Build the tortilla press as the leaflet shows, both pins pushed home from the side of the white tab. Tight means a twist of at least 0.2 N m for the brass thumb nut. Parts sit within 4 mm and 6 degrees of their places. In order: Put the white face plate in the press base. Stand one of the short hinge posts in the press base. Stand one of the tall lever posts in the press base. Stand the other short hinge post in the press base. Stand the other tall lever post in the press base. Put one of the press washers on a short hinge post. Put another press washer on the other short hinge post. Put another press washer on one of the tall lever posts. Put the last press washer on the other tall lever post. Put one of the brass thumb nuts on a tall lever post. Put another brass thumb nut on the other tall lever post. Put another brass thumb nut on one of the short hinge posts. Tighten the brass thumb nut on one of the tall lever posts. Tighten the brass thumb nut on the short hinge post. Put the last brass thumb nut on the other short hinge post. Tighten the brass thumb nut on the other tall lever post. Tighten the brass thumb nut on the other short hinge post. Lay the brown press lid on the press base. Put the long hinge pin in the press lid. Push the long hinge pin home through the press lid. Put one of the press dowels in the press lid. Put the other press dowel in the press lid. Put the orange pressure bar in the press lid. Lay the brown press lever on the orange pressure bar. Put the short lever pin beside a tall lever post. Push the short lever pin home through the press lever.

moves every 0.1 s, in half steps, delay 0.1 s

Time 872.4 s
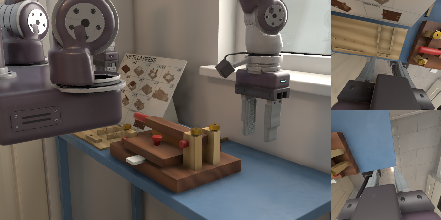C514 R550561424501600499558499418044e511446417 L454562558501600500558499419058e435447525

done
